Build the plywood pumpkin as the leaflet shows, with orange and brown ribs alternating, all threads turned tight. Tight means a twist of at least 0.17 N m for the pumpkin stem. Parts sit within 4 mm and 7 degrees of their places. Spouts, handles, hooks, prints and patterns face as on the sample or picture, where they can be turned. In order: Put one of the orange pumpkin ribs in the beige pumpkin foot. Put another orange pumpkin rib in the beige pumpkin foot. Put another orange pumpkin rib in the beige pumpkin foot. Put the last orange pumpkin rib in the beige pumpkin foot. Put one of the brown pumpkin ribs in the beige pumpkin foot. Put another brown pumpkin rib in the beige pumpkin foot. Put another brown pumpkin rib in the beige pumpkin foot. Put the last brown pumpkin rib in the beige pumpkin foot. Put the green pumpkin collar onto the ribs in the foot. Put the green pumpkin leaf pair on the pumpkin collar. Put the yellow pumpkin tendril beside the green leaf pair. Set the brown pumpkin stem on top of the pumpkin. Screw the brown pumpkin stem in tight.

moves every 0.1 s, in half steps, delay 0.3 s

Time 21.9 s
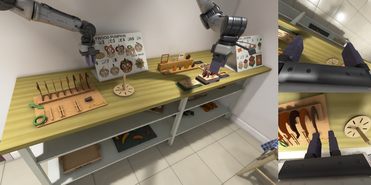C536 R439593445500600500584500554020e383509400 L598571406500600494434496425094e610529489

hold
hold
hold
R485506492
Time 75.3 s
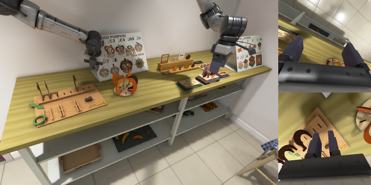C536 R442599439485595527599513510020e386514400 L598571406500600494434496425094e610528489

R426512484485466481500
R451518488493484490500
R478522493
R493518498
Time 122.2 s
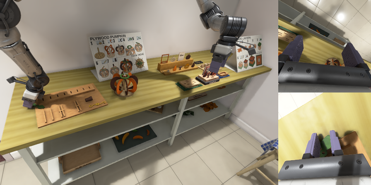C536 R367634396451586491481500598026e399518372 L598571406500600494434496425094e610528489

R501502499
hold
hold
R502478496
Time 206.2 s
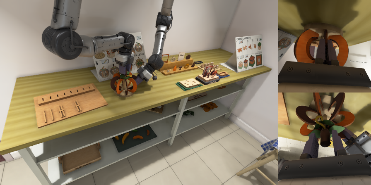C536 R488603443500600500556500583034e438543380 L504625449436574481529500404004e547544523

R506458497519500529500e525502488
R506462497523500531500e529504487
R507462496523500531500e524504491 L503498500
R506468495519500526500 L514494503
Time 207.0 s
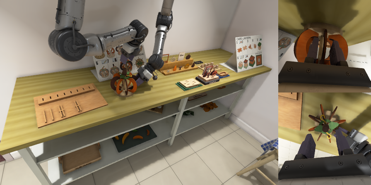C536 R490584442468592523557499582050e444544377 L505624449436574481529500404030e548544524

L557478518
L543482514
L528488510
L513494505
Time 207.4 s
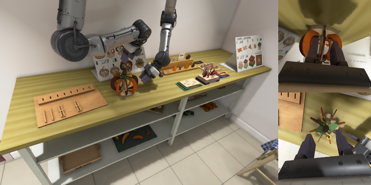C536 R490582442464590526557499582050e445544377 L514620452436575481529500404030e556541529

hold
hold
hold
hold
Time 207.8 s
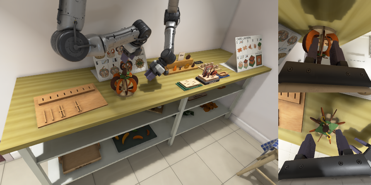C536 R490582442464590526557499582050e445544377 L523617455436574481529500404030e561539532

hold
hold
hold
hold
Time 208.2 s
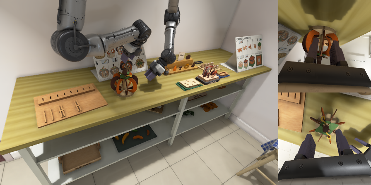C536 R490582442464590526557499582050e445544377 L523617455436574481529500404030e561539532

hold
hold
hold
hold
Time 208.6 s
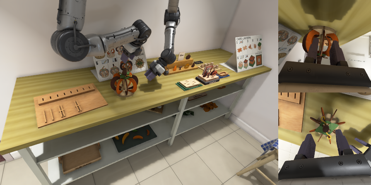C536 R490582442464590526557499582050e445544377 L523617455436574481529500404030e561539532

done
